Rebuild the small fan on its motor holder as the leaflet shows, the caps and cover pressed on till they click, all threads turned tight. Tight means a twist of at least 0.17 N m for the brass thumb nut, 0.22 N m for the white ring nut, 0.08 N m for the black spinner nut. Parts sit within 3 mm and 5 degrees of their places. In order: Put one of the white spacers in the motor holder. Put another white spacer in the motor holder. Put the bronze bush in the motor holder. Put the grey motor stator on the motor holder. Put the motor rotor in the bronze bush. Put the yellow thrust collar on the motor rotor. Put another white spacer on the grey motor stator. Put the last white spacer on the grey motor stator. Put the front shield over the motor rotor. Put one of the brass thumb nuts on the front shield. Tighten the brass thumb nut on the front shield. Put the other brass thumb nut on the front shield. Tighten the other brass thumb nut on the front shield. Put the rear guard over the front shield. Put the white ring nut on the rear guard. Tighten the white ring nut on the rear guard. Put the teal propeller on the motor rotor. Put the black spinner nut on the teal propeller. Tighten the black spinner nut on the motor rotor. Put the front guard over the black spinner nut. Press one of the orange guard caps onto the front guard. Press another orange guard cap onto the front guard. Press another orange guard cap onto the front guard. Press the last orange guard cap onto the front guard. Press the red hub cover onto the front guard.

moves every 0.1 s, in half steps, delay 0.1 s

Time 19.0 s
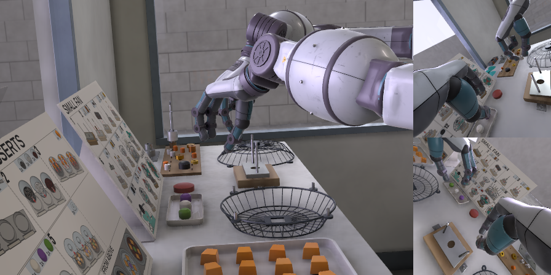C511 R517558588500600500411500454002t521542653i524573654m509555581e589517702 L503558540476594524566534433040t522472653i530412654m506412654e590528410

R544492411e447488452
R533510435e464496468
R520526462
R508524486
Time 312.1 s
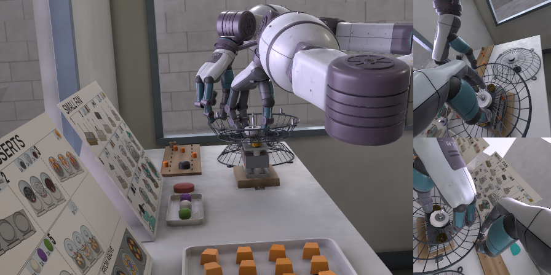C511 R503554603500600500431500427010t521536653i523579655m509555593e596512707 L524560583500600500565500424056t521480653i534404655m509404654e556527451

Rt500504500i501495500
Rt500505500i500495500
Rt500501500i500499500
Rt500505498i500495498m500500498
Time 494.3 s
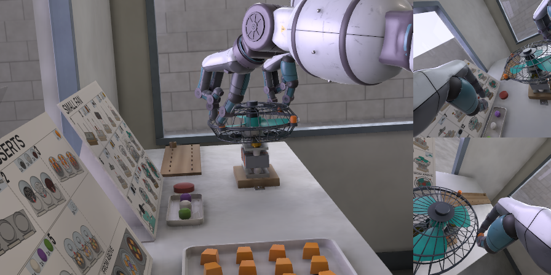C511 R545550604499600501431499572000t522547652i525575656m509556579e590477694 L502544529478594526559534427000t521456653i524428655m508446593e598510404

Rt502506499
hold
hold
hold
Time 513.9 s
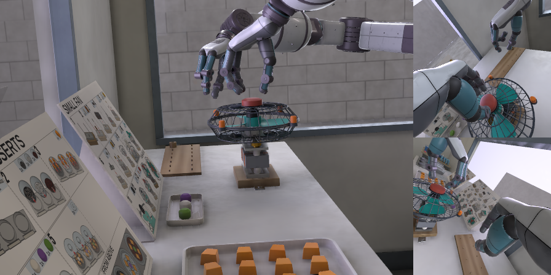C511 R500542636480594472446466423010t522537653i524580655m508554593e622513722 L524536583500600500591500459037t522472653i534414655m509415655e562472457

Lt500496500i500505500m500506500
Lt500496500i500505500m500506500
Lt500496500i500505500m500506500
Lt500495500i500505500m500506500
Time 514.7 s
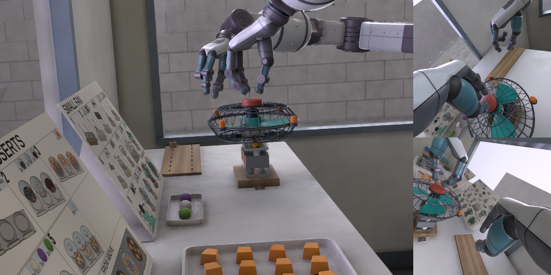C511 R500542636480594472446466423010t522537653i524580655m508554593e622513722 L524536583500600500591500459012t521461653i534427655m509430655e562472457

Lt500495500i500506500m500505500
Lt500495500i500506500
Lt500495500i500505500
L500502500t500495500
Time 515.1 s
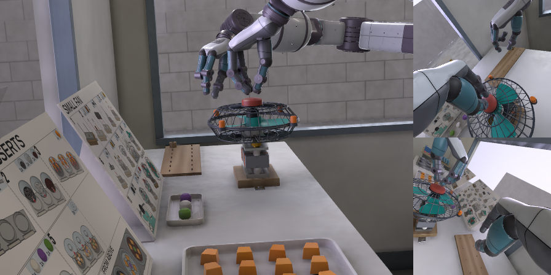C511 R500542636480594472446466423010t522537653i524580655m508554593e622513722 L524536583500600500591500459000t521454653i534434655m509436655e562472457

L500510498t500495500
L498520498t500497499i499502499m500501499
L498524498t501492497i499504498m499504497
L500524500t501487495i498506497m499506496
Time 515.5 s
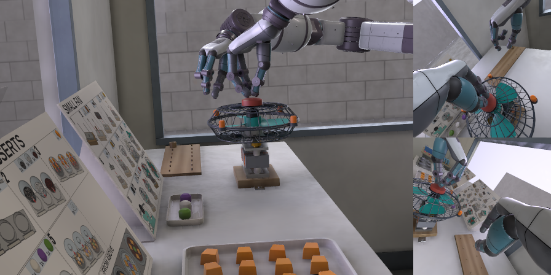C511 R500542636480594472446466423010t522537653i524580655m508554593e622513722 L523538583500600500591500459000t522451653i534436655m509436655e562473457

L500522500t502481493i498508497m499508496
L498526500t503478492i497510496m499509496
L496526499500500498500t503479492
L496524499
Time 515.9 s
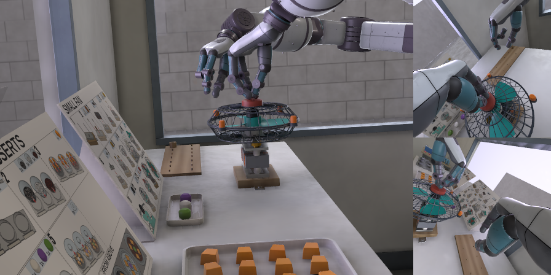C511 R500542636480594472446466423010t522537653i524580655m508554593e622513722 L524539583499600500591501459000t521448652i533438654m508438653e561474457

L496510499
L496496501e504488501
L496484501
L498474500
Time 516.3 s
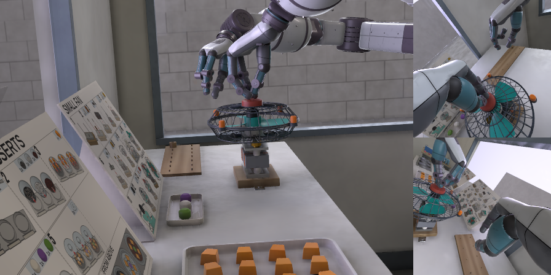C511 R499542636481594472446466423010t522537653i524580655m508554593e622513722 L523538583501600500591499459000t521447652i533438654m508438653e562473457

L502478500
hold
hold
hold
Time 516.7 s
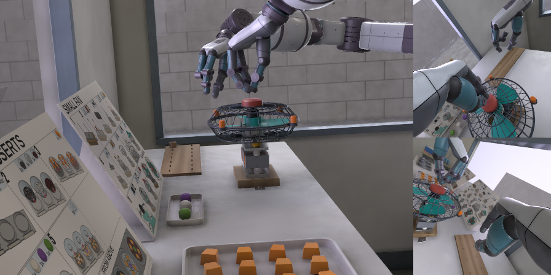C511 R500542636480594472446466423010t522537653i524580655m508554593e622513722 L524535583500600500591500459000t521447652i533438654m508438653e563472457

hold
L508488476t503485494i499506497m500505497
L516478453t501503498i501491500m501490500e518516450
L522466427t499525502i503479502m500474502e526530427
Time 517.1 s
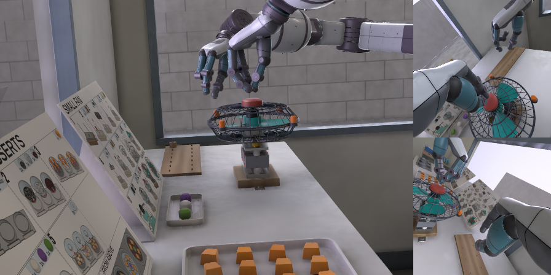C511 R499542636480594472446466423010t522537653i524580655m508554593e622513722 L525533579500600500591500459000t521447652i533436654m509436653e564473452

L526464414t500529502i502475502m500470502e537524419
L527460408t499525501i500481500e552508414
L529458410i499487499e550520416
L529460412e547534419
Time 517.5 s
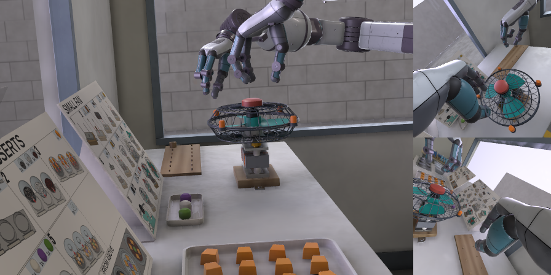C511 R500542636481594472446466423010t522537653i524580655m508554593e622513722 L530526562500600500591501459048t521476653i534410655m509407655e573477436

L526462416t501501500i499497500m500500499
L521470431
L515476449
L508488474
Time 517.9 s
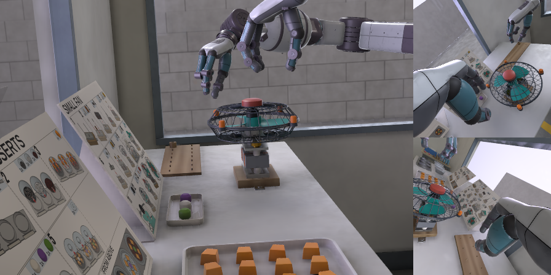C511 R500542636480594472446466423010t522537653i524580655m508554593e622513722 L535519547500600500591500460050t521477653i533407655m509407654e582481424

L503496491
hold
hold
hold
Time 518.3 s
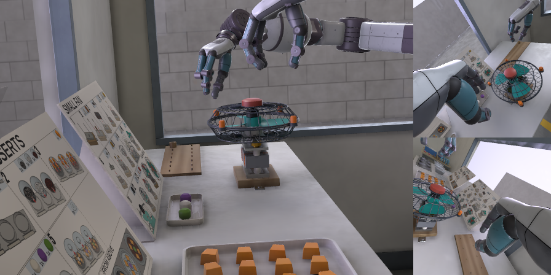C511 R499542636481594472446466423010t522537653i524580655m508554593e622513722 L535519546500600500591500459050t521477653i533407655m509407654e583481423

hold
hold
hold
hold
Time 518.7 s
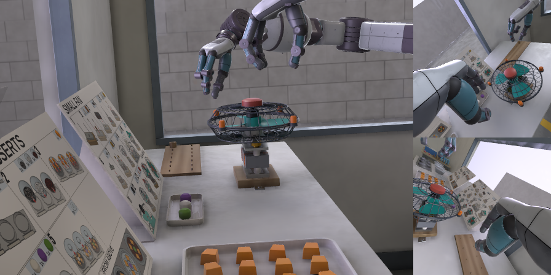C511 R500542636480594472446466423010t522537653i524580655m508554593e622513722 L535519546500600500591500459050t521477653i533407655m509407654e583481423

hold
hold
hold
hold
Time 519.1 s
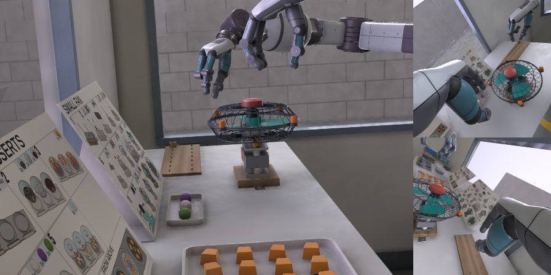C511 R500542636480594472446466423010t522537653i524580655m508554593e622513722 L535519546500600500591500459050t521477653i533407655m509407654e583481423

done
